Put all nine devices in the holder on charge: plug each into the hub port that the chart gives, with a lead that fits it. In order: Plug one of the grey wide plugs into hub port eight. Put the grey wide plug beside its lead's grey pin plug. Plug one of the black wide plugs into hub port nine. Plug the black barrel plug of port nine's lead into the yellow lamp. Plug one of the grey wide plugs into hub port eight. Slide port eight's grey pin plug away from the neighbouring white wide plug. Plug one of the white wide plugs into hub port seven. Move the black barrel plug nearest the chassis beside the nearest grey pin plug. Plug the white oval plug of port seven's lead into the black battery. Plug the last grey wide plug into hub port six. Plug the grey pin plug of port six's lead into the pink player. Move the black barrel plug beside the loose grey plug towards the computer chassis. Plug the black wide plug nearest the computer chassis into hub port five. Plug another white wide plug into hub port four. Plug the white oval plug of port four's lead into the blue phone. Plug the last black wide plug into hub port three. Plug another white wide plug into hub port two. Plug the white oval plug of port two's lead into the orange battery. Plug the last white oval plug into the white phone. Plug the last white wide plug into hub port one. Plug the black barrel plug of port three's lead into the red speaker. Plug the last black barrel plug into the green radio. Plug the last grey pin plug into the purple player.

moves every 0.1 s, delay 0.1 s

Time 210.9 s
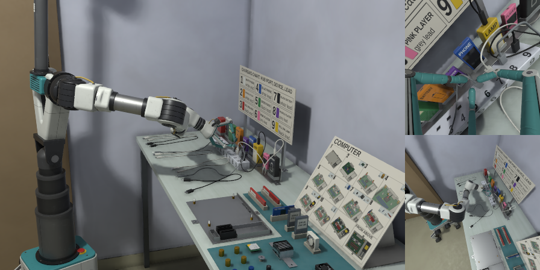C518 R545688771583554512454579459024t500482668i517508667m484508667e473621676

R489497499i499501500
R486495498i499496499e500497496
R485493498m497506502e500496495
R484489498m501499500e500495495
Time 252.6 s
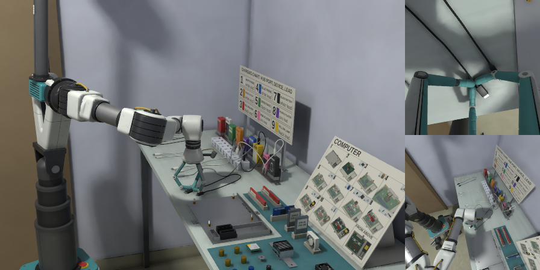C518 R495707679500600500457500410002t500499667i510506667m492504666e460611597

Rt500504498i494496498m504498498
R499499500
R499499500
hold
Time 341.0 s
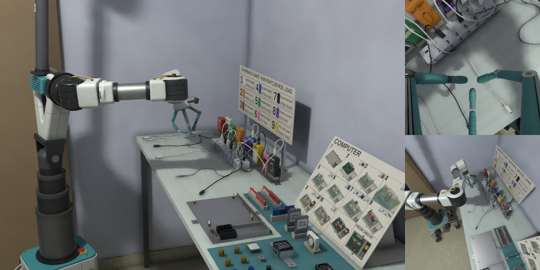C518 R489681783527596500426520436024t500482667i515509668m484509668e475602692

R470524478499488520500
R470527478499488516500
R474527483499491511500
R479523488
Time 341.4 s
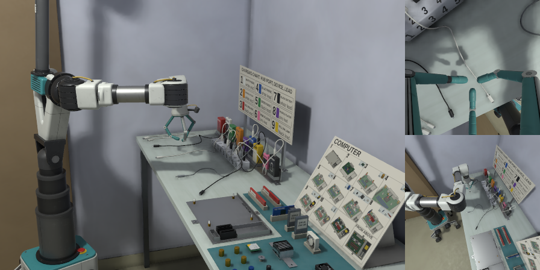C518 R479689776505600500433503426024t500482667i515509668m484509668e475605685

R487515494
hold
R497502499
hold
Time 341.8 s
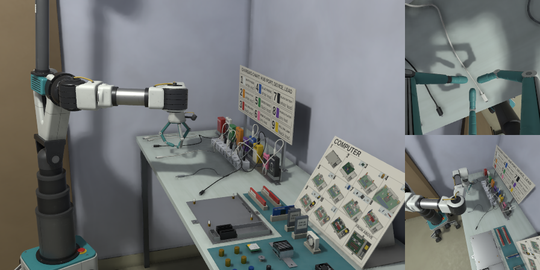C518 R473695773499600500436499423024t500482667i515509668m484509668e475608683

hold
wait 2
R490501499
R481503497
R470507495
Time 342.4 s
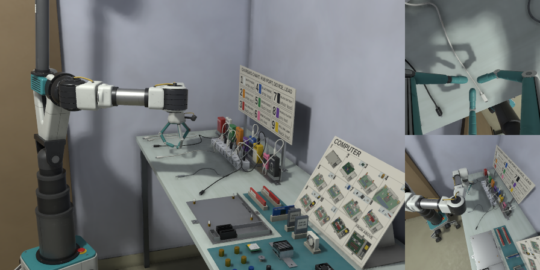C518 R473696773499600500436499423024t500482667i515509668m484509668e475609683

R465510493
R464515493
R468519494e499510500
R477520496e499510501
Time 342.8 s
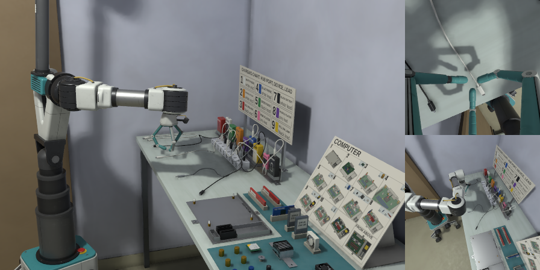C518 R463699771500600500436499423024t500482667i515509668m484509668e475611682

R486519498e499509501
R493515499e500506498
R497510500e500505499
R498505500
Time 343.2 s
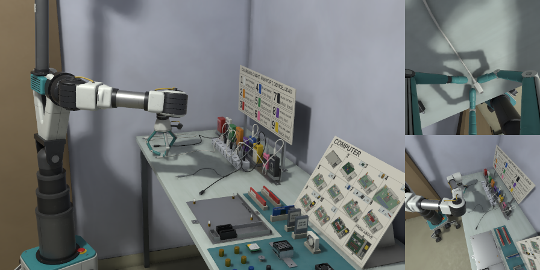C518 R457705770499600500436499423024t500482667i515509668m484509668e475613682

R499503500
hold
hold
hold
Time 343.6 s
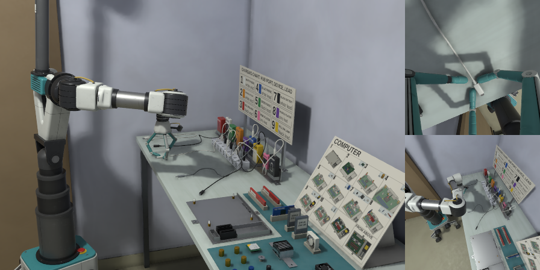C518 R457707770499600500436499423023t500482667i515509668m484509668e475614683

Rt500504501i495497500m505497500
hold
Rt500504501
Rt500505500i499499500m501500500
R498500500t500505500i500500499
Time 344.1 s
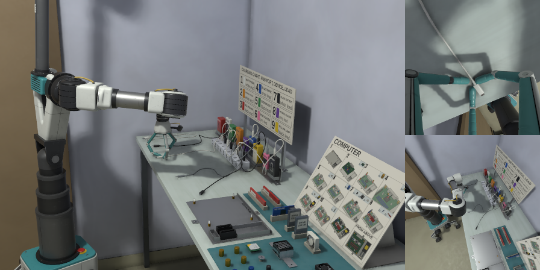C518 R457707770499600500436499423015t500486667i511506668m488507668e475614683

Rt500505500
Rt500505500
Rt500504501
Rt500504501
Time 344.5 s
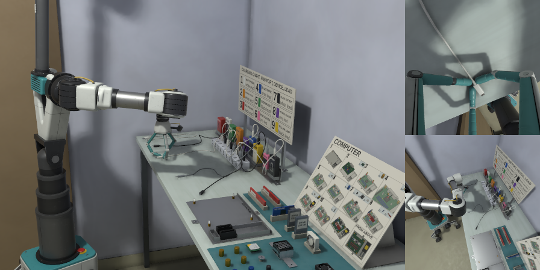C518 R457707770499600500436499423011t500493667i512506667m488507668e475614683

Rt500500499i498499499m502498499
Rt500501498i495497498m505497497
Rt500501498m505497497
Rt500503499i495497498m505497498
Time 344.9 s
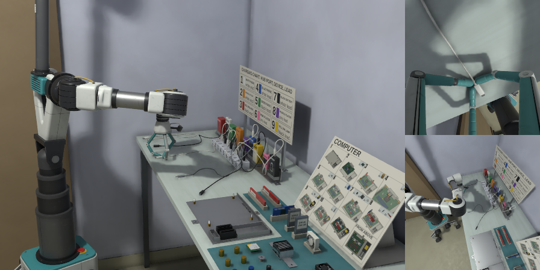C518 R457707770499600500436499423007t500495666i511506667m490506667e475614683

R499499500t500503499i494498498m505498498
R499500500
Ri495498498
hold
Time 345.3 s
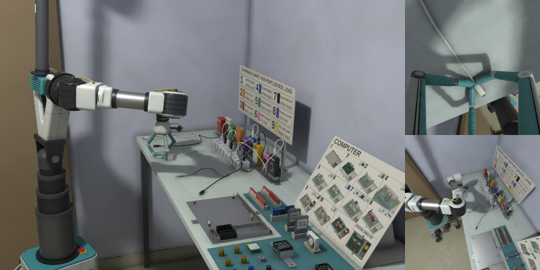C518 R457707770499600500436499423004t500496666i510505667m491504666e475614683

hold
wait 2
R499495500
R499491500
R499485500
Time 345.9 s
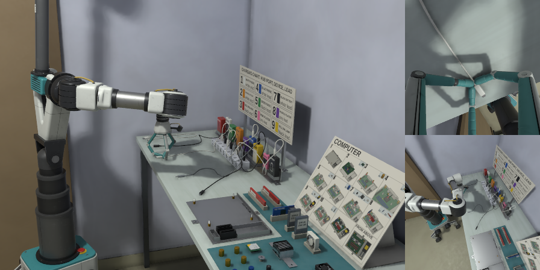C518 R457707770499600500436499423004t500497666i510505667m491504666e475614683

R499481500t500503498i494497497m504499498
R498477500t500503499m505499498
R498475501
R499480501
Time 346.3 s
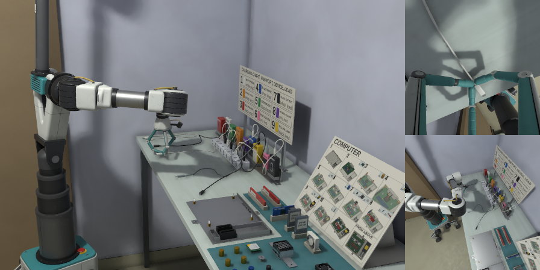C518 R457702770499600500436499423003t500497665i510506667m492504666e475612682

R499488500m505498498
hold
hold
hold
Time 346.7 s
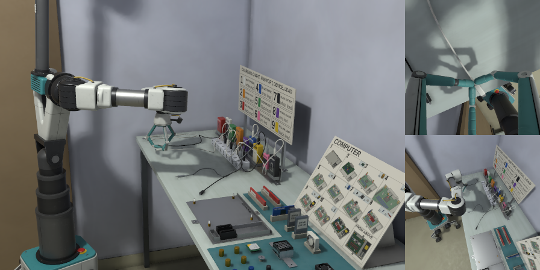C518 R457698770499600500436499423003t500497666i510506667m492504666e475610682

R508490496
R519480491500500499500
R532468486500500497500
R539461483501501495500
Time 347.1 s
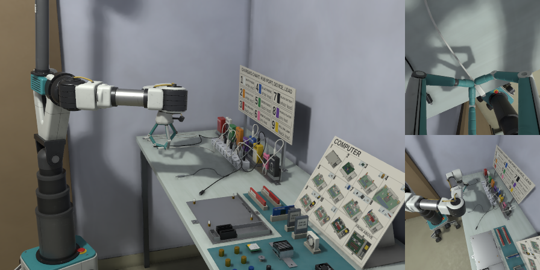C518 R461694768500600500436500423003t500497666i510506667m492503666e475609680

R544458484501502491500e496479475
R547456485501503486500
R548456489502504482500
R548457492502505479500
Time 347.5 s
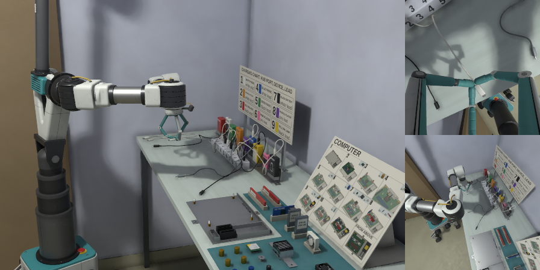C518 R476681763510599501435508425003t500497666i510506667m492503666e474602672

R548459495503505477500
R549460498503505476500
R548463501504505476500
R547464503504505476500
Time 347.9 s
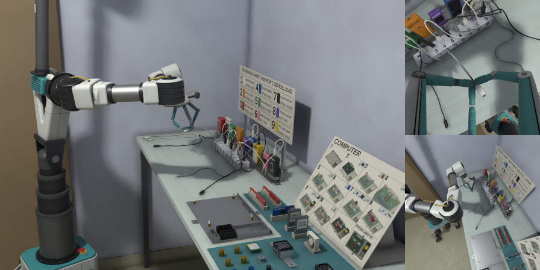C518 R494668762535594503435526429003t500497666i510506667m492503666e473598668

R546467506504505476500
R546468508505505476500e500496502
R546471512506505476500
R547474514506504476500
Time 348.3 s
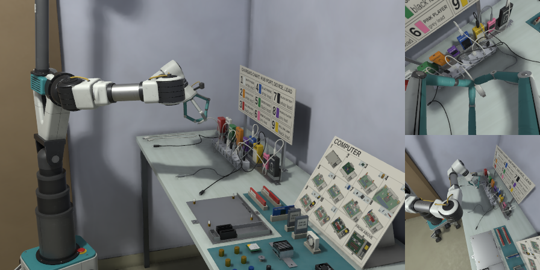C518 R512656763558582505440546434003t500497666i510506667m492503666e473597669

R547478518506504476500
R548483523506503476500
R547490530506503476500
R545497535506503475500
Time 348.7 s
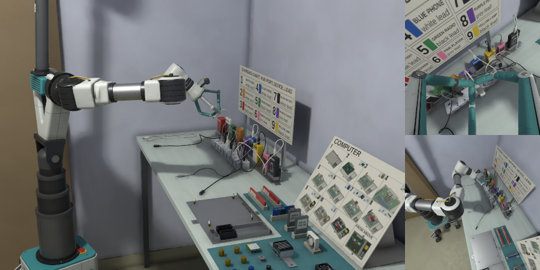C518 R529649770577564506452564440003t500497666i510506667m492503666e473598673

R542507541507502475500
R539515547507502476500e503526547
R535524550507501477500e500530554
R531528553506501479500e496532558
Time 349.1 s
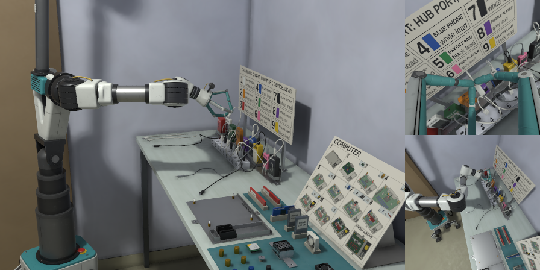C518 R545650783591541507469579447003t500497666i510506667m492503666e475604686

R526530550505500483500e493533556
R521529546503499488500
R516524536
R511517527
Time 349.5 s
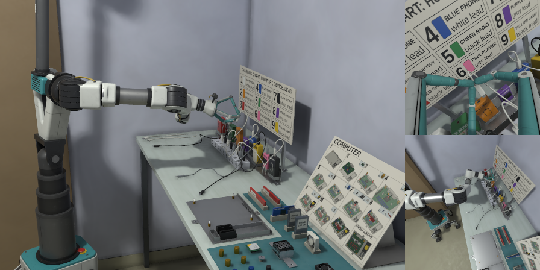C518 R554659799597524508483585451003t500497666i510506667m492503666e473614705

R506510515
R502504508
hold
hold
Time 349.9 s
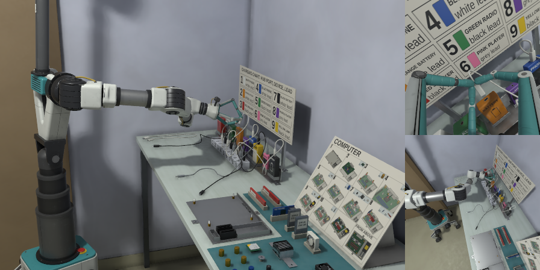C518 R557662804597522508485586451003t500497666i510506667m492503666e472618712

hold
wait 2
R499500499503497500500
R499501497507492500500
R499504495511489500500
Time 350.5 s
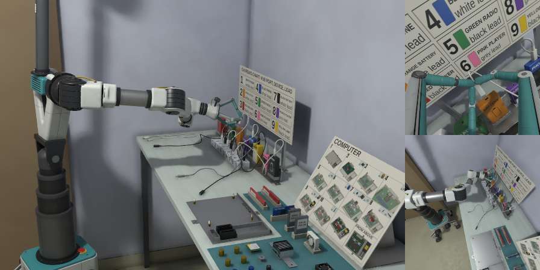C518 R557662805597522510485586452003t500497666i510506667m492503666e472618712

R499505494511488500500
R499505497509491500500
R500504500505494500500
R500504503
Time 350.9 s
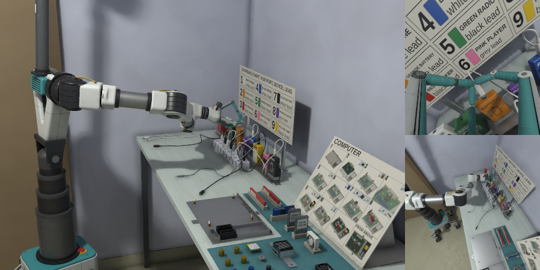C518 R557664804595520524490591461003t500497666i510506667m492503666e473620703

R501503503
R501503503
R501503502
R501503502
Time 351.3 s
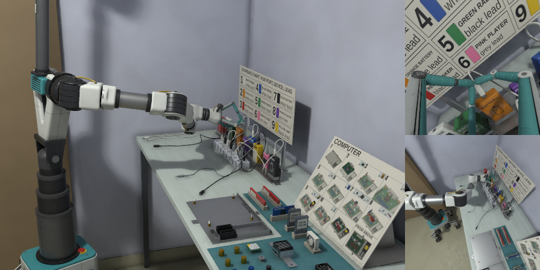C518 R558666805595520526491592461003t500497666i510506667m492503666e473621702

R500502501
R499502501
R498502500t500503498i493497497
hold
